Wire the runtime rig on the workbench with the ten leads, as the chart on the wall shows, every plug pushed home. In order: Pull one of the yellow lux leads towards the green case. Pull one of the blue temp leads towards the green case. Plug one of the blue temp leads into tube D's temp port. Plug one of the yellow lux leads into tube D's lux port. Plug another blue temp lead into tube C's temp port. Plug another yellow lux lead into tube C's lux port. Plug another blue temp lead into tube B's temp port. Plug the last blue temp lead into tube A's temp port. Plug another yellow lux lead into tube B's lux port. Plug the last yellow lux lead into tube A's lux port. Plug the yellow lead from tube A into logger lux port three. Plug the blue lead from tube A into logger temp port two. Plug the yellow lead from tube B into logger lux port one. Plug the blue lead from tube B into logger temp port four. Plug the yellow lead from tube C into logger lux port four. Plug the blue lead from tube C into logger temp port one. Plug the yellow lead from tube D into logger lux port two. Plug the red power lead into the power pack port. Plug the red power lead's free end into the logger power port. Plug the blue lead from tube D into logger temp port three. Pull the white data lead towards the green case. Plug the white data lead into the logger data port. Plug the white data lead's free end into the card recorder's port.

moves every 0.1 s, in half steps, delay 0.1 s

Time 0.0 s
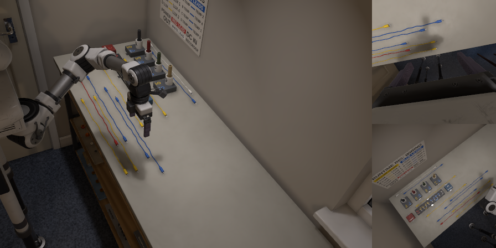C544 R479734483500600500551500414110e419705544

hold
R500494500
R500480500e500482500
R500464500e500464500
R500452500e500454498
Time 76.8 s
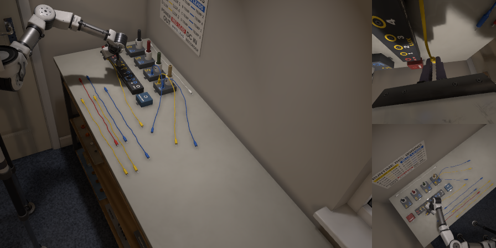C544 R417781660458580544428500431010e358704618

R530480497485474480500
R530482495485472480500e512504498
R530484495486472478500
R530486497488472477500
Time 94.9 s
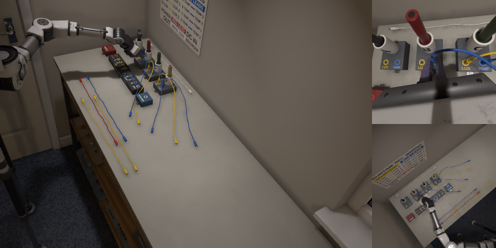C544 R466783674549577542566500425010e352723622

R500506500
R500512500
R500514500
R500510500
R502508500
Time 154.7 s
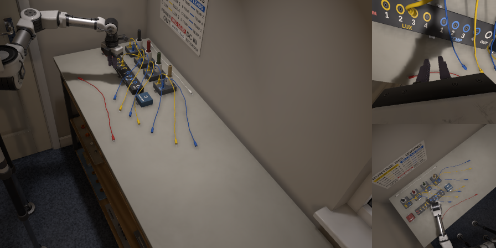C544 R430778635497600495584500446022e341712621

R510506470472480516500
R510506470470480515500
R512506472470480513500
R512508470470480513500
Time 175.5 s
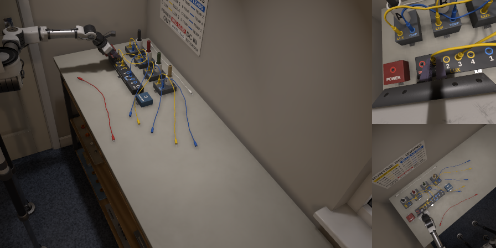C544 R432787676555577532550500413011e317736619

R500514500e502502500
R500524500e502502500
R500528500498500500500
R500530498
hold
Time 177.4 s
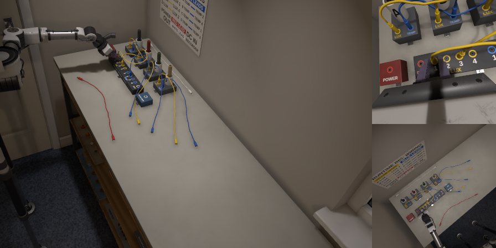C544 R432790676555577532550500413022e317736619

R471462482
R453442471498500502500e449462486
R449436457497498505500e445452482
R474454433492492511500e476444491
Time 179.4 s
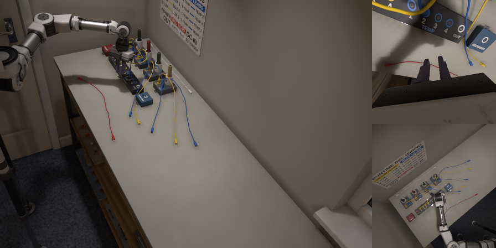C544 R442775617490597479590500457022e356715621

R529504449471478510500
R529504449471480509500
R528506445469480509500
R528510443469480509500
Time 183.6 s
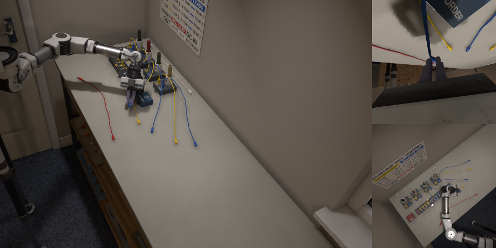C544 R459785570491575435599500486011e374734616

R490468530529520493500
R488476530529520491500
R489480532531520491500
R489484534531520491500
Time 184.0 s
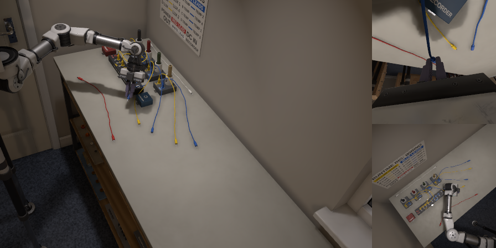C544 R457778577487589455596500472011e375723616

R489486536529520490500e488454500
R489492536528520488500
R489494536528520488500
R489496536528520486500
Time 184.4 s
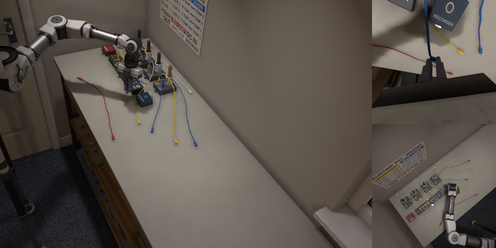C544 R455775584490597478590500457011e372713616

R490496538528520486500
R490498538526520484500
R490500538526520484500
R490502538526520482500e457482507
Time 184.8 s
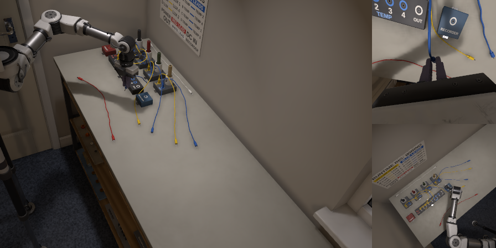C544 R452774592499600499583500444011e366708617

R490504538523520480500e454482505
R492504540523520480500
R492504542523520478500
R493504544521520479500
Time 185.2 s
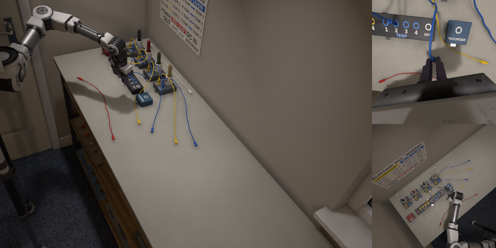C544 R451775601515597516573500432011e356705619

R495504545521520479500
R501504546521520477500
R508506549518520475500e444518507
R518508552518520475500e456520505
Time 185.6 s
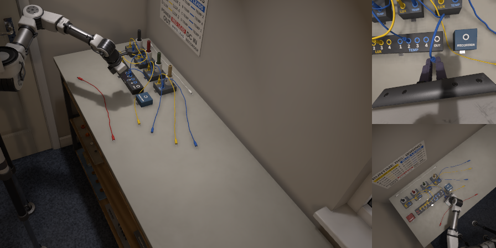C544 R450776611534590528562500421011e344707620

R528512552516518475500
R541520544511514480500
R548526535508508489500
R536526521
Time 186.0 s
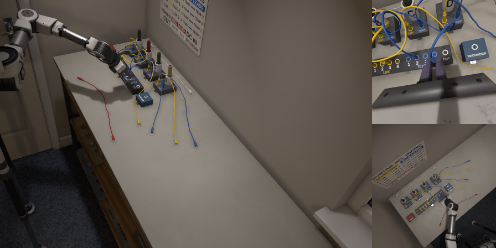C544 R456779621553579531551500414011e338714622

R518524509e514512502
R505514503500500498500
hold
hold
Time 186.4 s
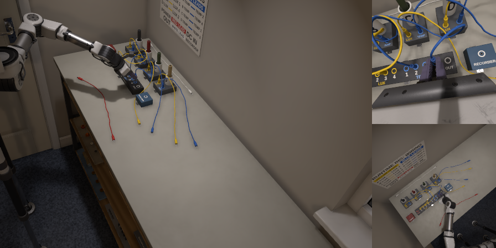C544 R461783624555577532550500413011e341718622

hold
R498508500
R498514500500500502500
R498512500
R500508500
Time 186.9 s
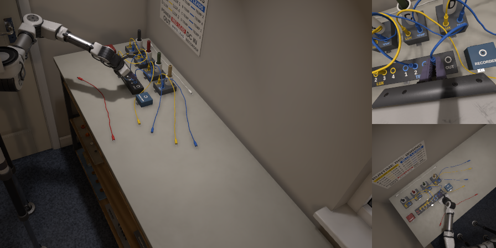C544 R461785624555577532550501413011e341719622

R500508500
R500508500
R500508500
R500508500
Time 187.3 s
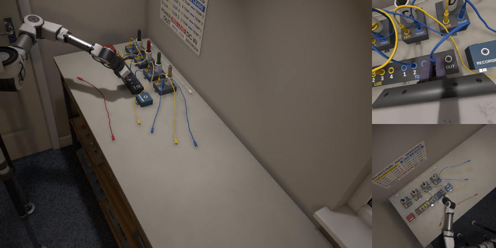C544 R460787624555577532550501413011e342720622

R500508500
hold
hold
R500514500
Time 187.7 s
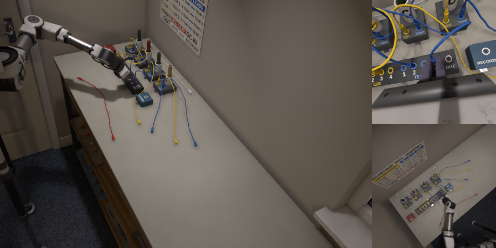C544 R460787624555577532549501413011e341721622

R500524498496500503500
R500528498
R498530498
R498528498498500502500
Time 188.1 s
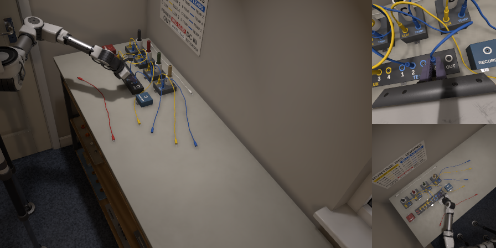C544 R460790624555577532549500413011e341722623

Re506498499
R498516498
R500508500
R500504500
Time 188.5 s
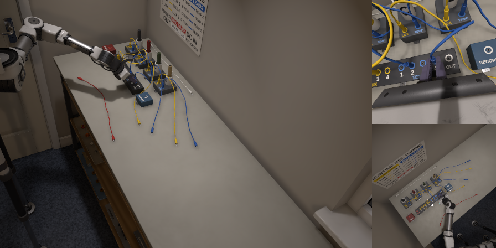C544 R460790624556576532549500413011e341722622

R500502500
hold
R500500500
hold
hold
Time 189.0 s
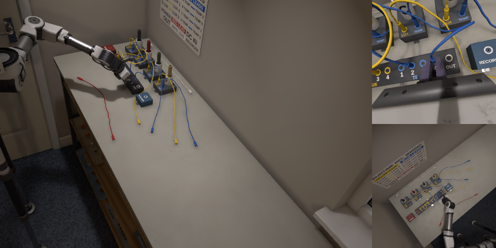C544 R461790624555578531549500413011e342722622

R500500500500500500511
hold
hold
hold
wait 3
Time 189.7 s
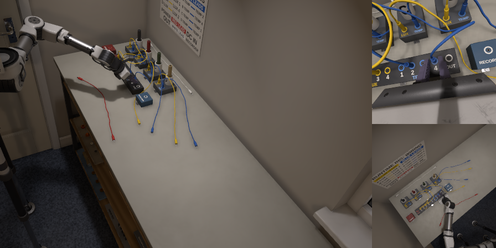C544 R460790624555578531549500413022e342722622

hold
R487484492
R473464484498498502500e478468499
R460448476497494507500e475450496
R455446470494490511500e481446493
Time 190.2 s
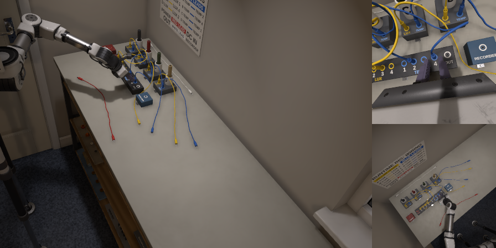C544 R457784622554578531551500414022e339718622

R462460465488484516500e499454492
R476470461485478521500e527456492
R491482457483476523500e551466492
R504490457481474523500e564476492
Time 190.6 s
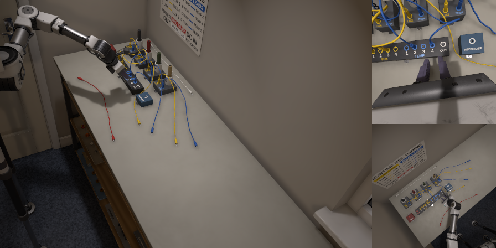C544 R449776614539587530561500421022e339708621

R512496458479474521500
R512498460479476519500
R512498462479476519500
R513498464478476517500
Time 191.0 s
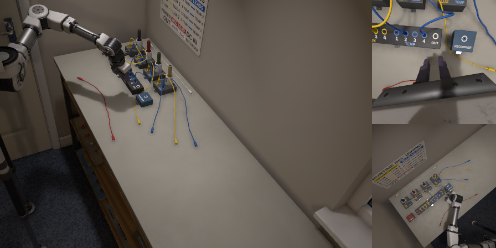C544 R451775606520596522575500434022e352705619

R515498465478476516500
R513498468476474516500
R513500468476474516500e541510492
R514500470476476514500e535512493
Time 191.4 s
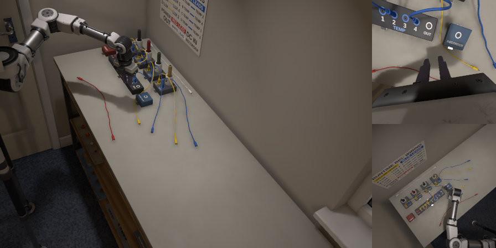C544 R454775598504600507586500450022e363707618

R516500469474476512500e530520495
R516500469473476510500e526522496
R514502470473476508500
R514502470473476508500
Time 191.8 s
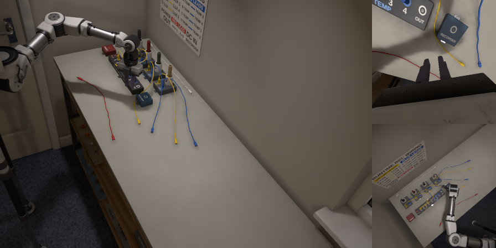C544 R457775591496599488594500466022e370711616

R514502472473476506500
R516502469473476506500
R516504469472476504500
R514506470472476502500
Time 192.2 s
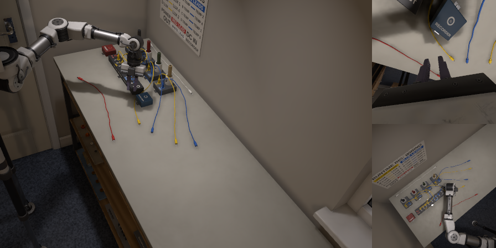C544 R460775584494594467599500484022e373717616

R514506472472474502500
R516508469472476500500e491534507
R515510467471476498500e487536506
R515512467471476498500
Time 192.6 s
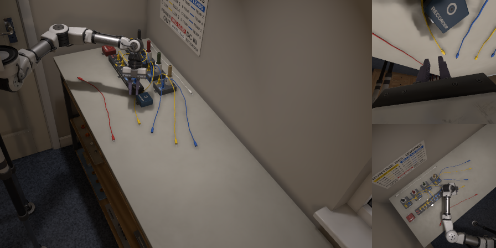C544 R464776578501585447600500503022e373725617

R515518467471476496500
R515520467473476494500
R515530463473474494500
R515538465475476494500
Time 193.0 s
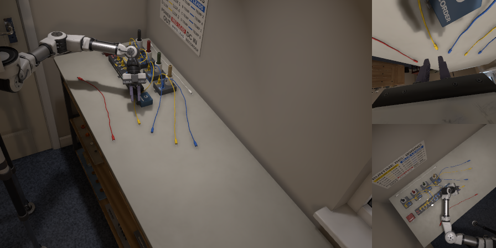C544 R467781570515572432598500521022e368736618

R512546470483486495500e485548496
R509546478493494497500
R504530487
R501510496
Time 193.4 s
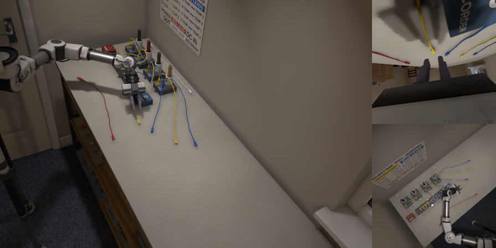C544 R469790564523564427595500530022e365746617

hold
hold
hold
R507514477500498500500
R513528455500496500500
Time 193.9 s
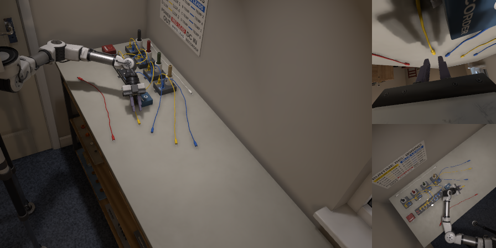C544 R469791564524565427595500531022e365747617

R513534453
R511532466500498500500
R505526481
R503518491
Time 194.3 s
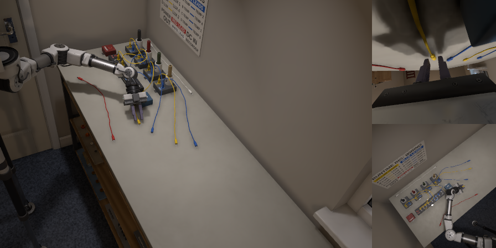C544 R472798555525564428595500533022e368751615

R502508498
hold
hold
R500504500500500500478
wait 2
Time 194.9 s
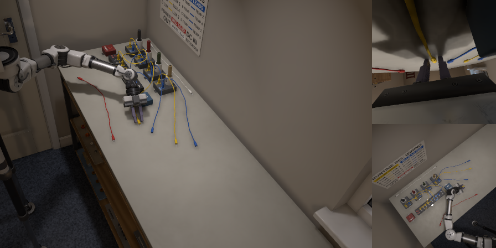C544 R472799555525564427595500533022e369752615

hold
hold
hold
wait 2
R500480502e501484504
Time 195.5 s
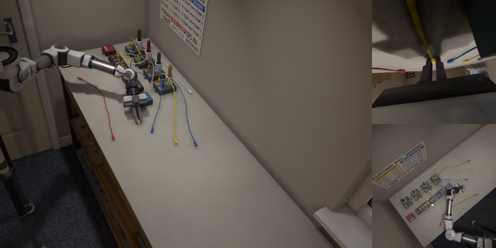C544 R472799554525564427595500533010e369752615

R499454508502502500500e501468508
R490430524509508503500e500446512
R480424540517514505500e502428514
R475432550523520507500e509426509
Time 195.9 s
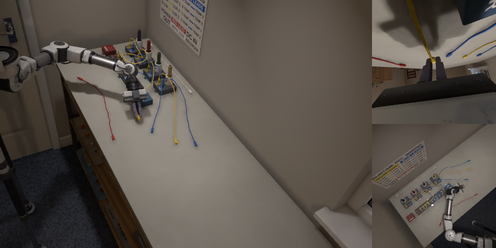C544 R471790557523566429595500530010e369746616

R472450555525524506500e511432504
R472464557527526506500e512440500
R472476555527526506500e508446501
R474482555529526504500
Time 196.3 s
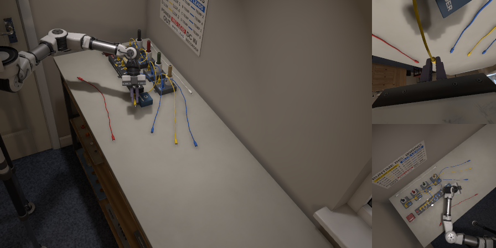C544 R465779569509579440599500514010e370731618

R474488553529526502500
R475486550528524500500
R475492550530524499500
R475494550530524497500e490460500
